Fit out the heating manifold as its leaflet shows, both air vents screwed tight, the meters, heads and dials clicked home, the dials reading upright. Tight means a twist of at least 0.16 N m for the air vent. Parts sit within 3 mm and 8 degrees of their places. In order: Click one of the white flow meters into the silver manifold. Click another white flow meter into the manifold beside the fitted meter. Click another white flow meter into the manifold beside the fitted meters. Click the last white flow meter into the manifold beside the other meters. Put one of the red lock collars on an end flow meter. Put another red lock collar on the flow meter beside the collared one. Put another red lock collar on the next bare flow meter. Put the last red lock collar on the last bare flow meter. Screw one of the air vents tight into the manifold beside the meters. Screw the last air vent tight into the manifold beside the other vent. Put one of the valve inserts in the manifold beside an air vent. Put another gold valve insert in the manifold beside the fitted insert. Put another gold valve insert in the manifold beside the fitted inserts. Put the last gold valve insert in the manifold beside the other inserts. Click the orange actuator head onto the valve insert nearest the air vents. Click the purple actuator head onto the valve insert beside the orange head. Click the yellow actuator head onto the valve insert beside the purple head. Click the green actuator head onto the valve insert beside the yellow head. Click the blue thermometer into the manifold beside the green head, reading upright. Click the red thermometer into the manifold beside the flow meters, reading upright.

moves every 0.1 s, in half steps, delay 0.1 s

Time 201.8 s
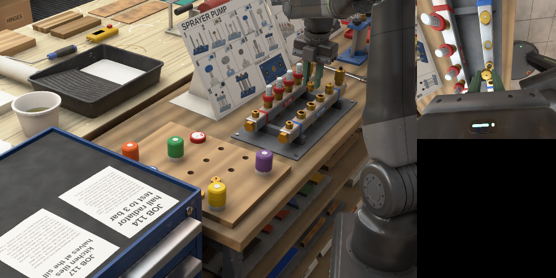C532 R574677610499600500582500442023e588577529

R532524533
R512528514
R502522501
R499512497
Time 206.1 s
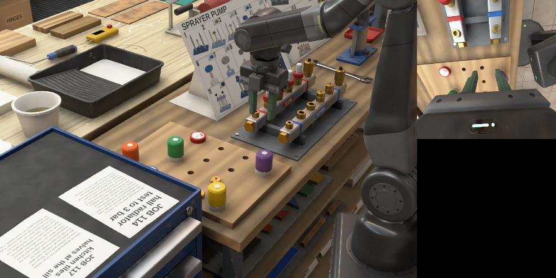C532 R535677566501600500582500443040e587572505

R430510419
R430510419
R428512418
R433518422
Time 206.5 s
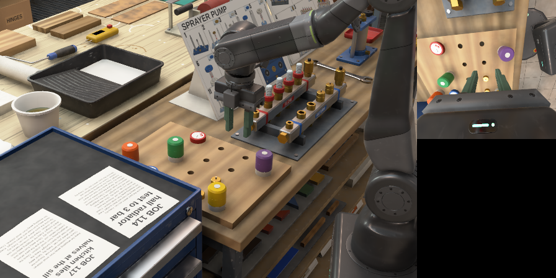C532 R519679548501600501582500442040e583572502

R444526433
R458530454
R479534478
R494528493
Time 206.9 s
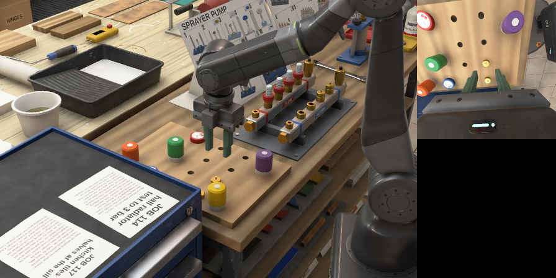C532 R506685534500600500582500442040e576573501

R501518498
R500508500
hold
hold
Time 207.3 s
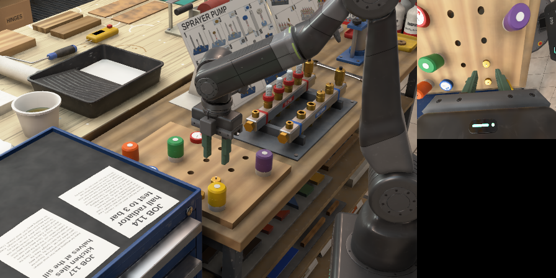C532 R506689534500600500582500442040e573574501

hold
R503506499
R503518499
R500534500
R500550500
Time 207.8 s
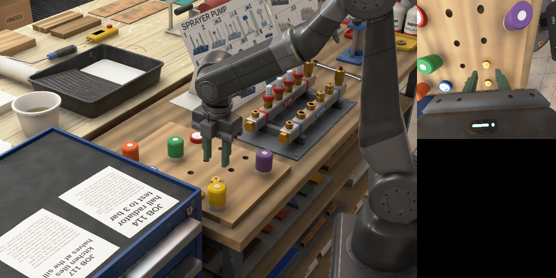C532 R506691533500600500582500443040e571575502

R502556501
R502552501
R502540501
R503524499
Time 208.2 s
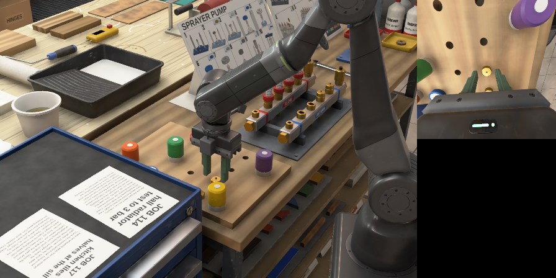C532 R506703534500600500582500443040e564577503

R503510499500500500474
R500502500
hold
hold
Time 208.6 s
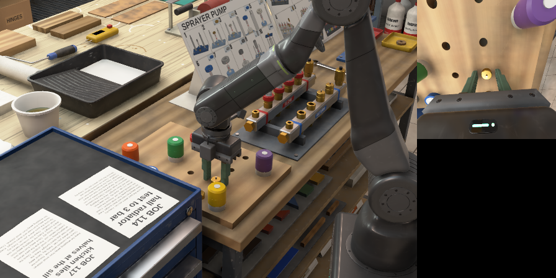C532 R506705534500600500582500443040e561578504

hold
hold
hold
hold
hold
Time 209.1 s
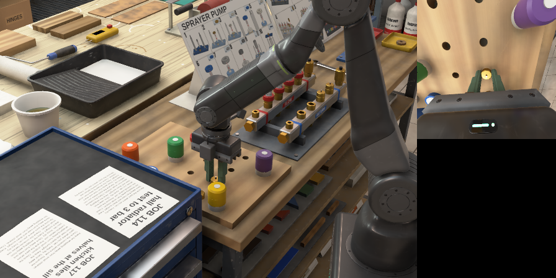C532 R506705534500600500582500443023e561578504

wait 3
R503484499
R503468499
R503446499
R506430502
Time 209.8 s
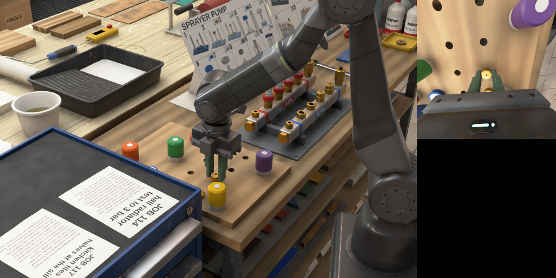C532 R506701534500600500582500443023e563577504

R521424522
R539430542
R556450563
R569470574
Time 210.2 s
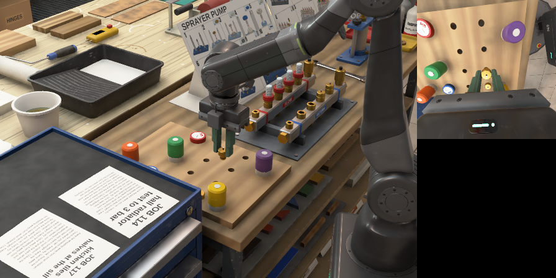C532 R512686540500600500582500443023e575574502

R573484578
R573488578
R574490581
R574490581
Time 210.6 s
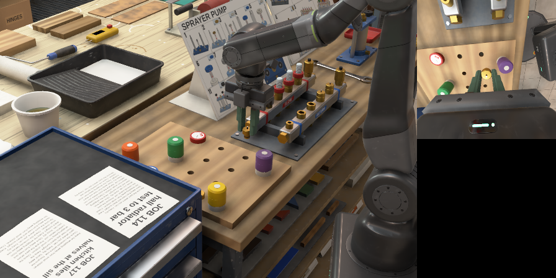C532 R527682557500600499582500443023e583572504

R573490580
R573490580
R574490581
R574490581
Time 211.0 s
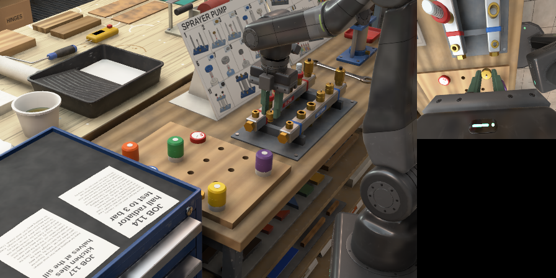C532 R541680572500600499582500443023e586572508

R573492580
R573492578
R573492580
R573494580
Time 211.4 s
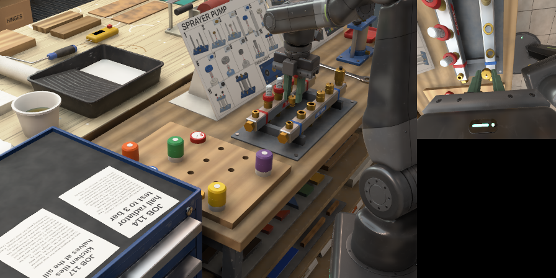C532 R559678591500600499582500443023e587573515

R566504571
R553514559
R533526535
R514530514
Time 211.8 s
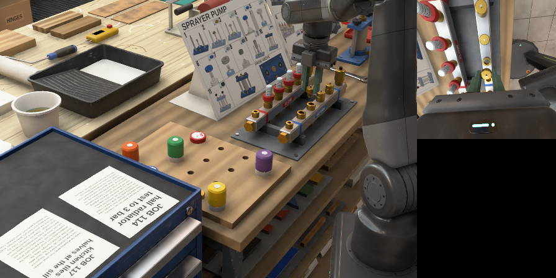C532 R572679605500600500582500442023e588575525

R502522501
R501512498
R501506498
hold
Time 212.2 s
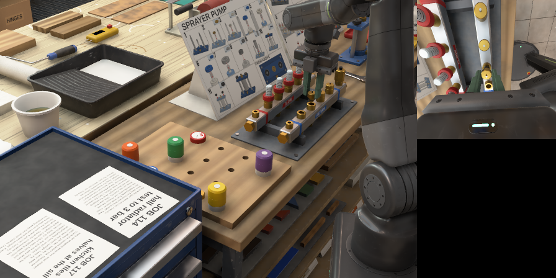C532 R573684606500600500582500443023e587577528

hold
hold
R501504498
R501512498
R501518498
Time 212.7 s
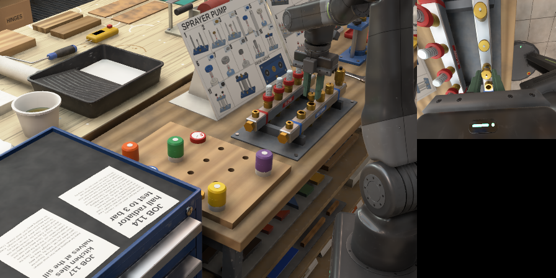C532 R573685606500600500582500443023e587577529

R499518497
R499516497
R498512499
R498506499
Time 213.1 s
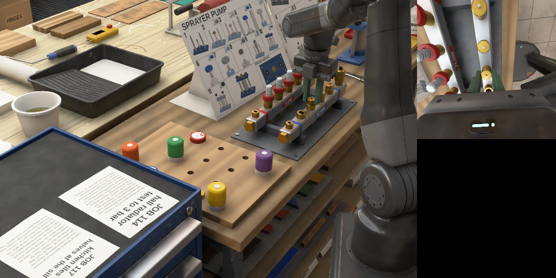C532 R573689606500600500582500443023e586578531

hold
hold
R499500497502500501514
hold
R498498499
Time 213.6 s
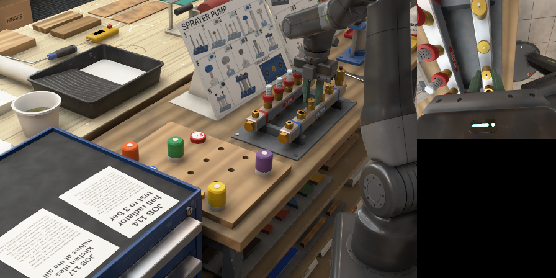C532 R573689606500600500582500442023e586578531

hold
hold
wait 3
R501490498
R501474498
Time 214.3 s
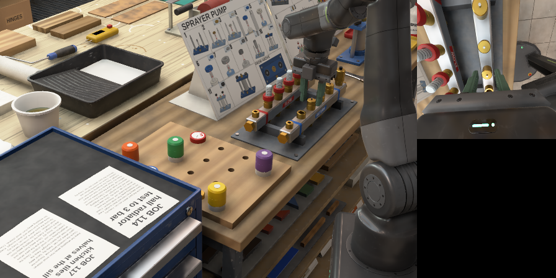C532 R573689606500600501582500443037e586578531

R500450496500500500503
R497426492
R480424474500498500500
R455446447500494500500
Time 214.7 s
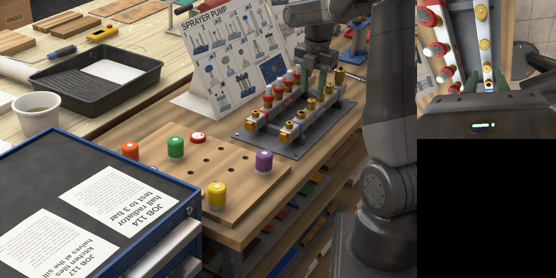C532 R573682606500600501582500443037e588576526

R436474425498490499500
R429494416498488499500
R429506416499488502500
R429510416499486502500
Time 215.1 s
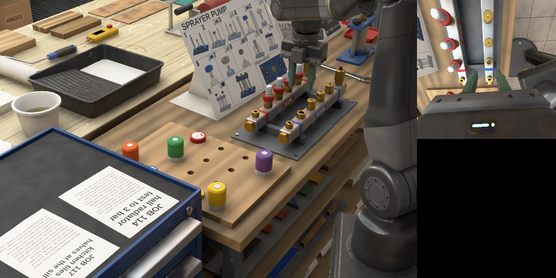C532 R560672592501600500585500448040e589573514

R429510416500484500500
R427510415500484500500
R427508415499484502500
R429510416499484502500
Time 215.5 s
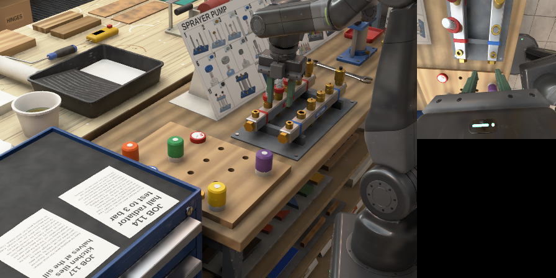C532 R545674575501600501591500458040e589572506

R429510416499484502500
R428510413497484501500
R427508415497482501500
R426510417499482502500
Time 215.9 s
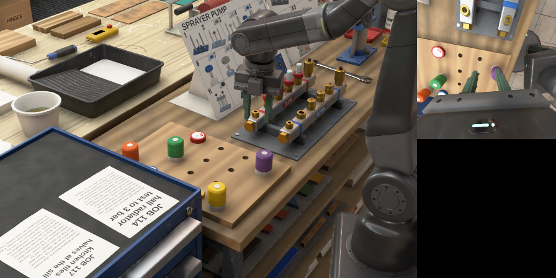C532 R529676557500600500595500469040e588571502

R426510417499484502500
R429510416499486502500
R429510416500486500500
R429512416500486500500
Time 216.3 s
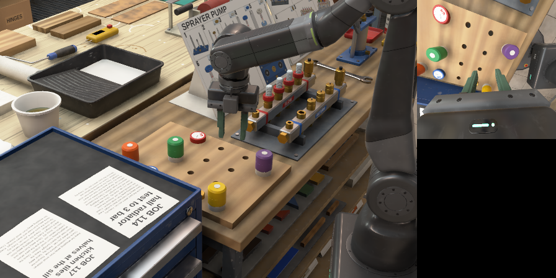C532 R514678539500600501598500481040e583572500

R431518421497488501500
R442526432497490501500
R457532452499494502500
R478536475499496502500
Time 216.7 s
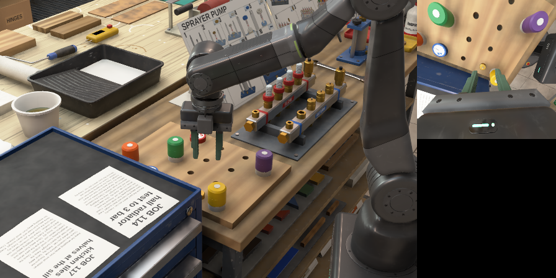C532 R499682523501600501599499490040e573574498

R494530493
R500518500
R503508499
hold
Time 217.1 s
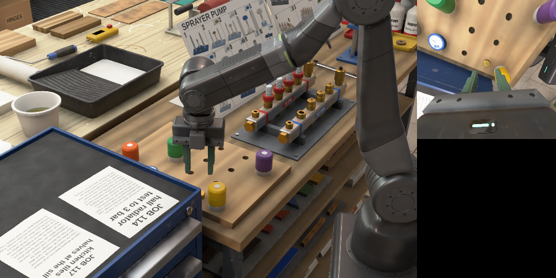C532 R496688520500600500600500491040e568575497

R500500500
hold
hold
R503506499
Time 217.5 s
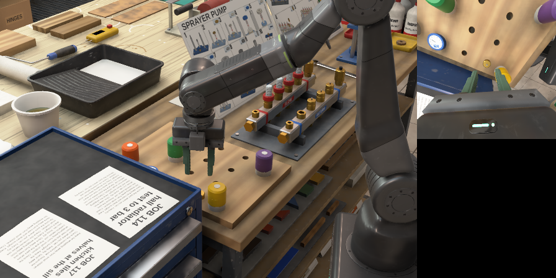C532 R496689519500600500600500491040e568575497

R503518499
R502534501
R502550501
R502556501
